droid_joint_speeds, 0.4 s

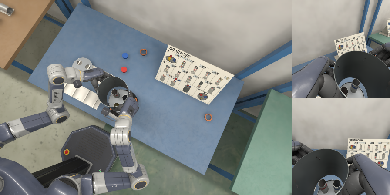R joints 55 72 -45 106 68 -90 61, 519 -214 395, 13 55 -83, 96 -27 -3, 68, tips 7 -9 123, 14 104 124, 6 44 66, -10 42 60, -22 40 54. L joints -31 65 12 80 13 -101 28, 547 -113 390, -17 -56 -81, -97 24 3, 69, tips 5 10 122, 11 -102 124, 7 -46 63, -10 -43 56, -22 -42 51. Torso joints 589. Base. Camera 441 -379 1260, 16 8 -98, 46 -89 1

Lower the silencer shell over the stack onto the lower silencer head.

[0.11, -0.28, -0.21, 0.11, -0.18, 0.16, -0.08, 0.43, 0.001, -0.012, -0.003, 0.002, 0.014, -0.003, 0.000, -0.001, 0.005, 0.000, -0.001, 0.003, 0.002, -0.002, 0.003, -0.02, -0.27, 0.03, 0.08, 0.03, 0.17, -0.06, 0.43, 0.001, 0.012, -0.002, 0.001, -0.012, -0.003, 0.000, 0.000, 0.000, 0.000, 0.000, 0.000, 0.000, 0.000, 0.000, 0.000, 0.000, 0.000, 0.000]
